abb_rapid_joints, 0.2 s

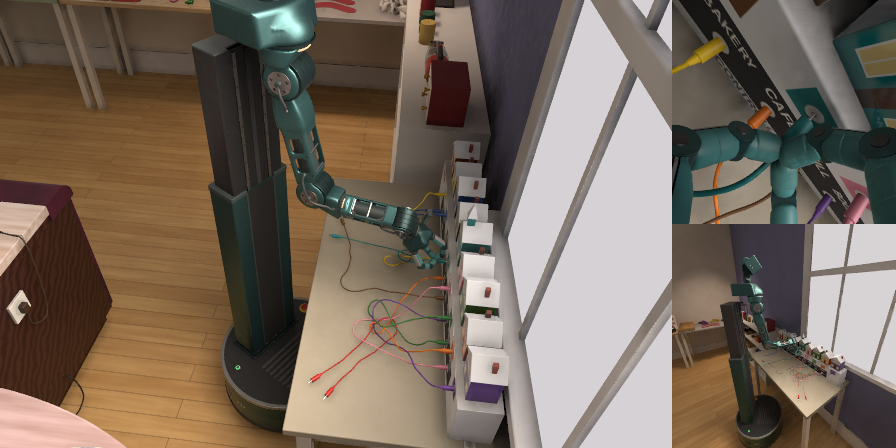R joints -18 5 86 37 -86 33, 459 216 124, 53 33 -78, 79 -53 31, 1, tips 0 -10 137, 5 3 134, -9 5 138. Torso joints 826. Base. Camera 939 -867 1309, -47 57 -67, 77 64 2
MoveAbsJ [-18.0,5.3,86.1,36.8,-86.1,33.2], vmax, fine, tool0;
g_MoveTo 0.7;
Set_thumb [0.0,-10.1,137.4];
Set_index [4.6,2.7,134.1];
Set_middle [-9.1,5.3,137.6];
Set_torso [826.2];
Set_base [0.0,0.0,0.0];

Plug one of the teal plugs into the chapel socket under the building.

MoveAbsJ [-17.6,4.2,85.9,38.1,-82.3,29.2], vmax, fine, tool0;
g_MoveTo 0.0;
Set_thumb [0.0,3.9,126.4];
Set_index [-8.4,-4.9,122.6];
Set_middle [8.9,-5.2,121.1];
Set_base [0.1,0.0,0.0];
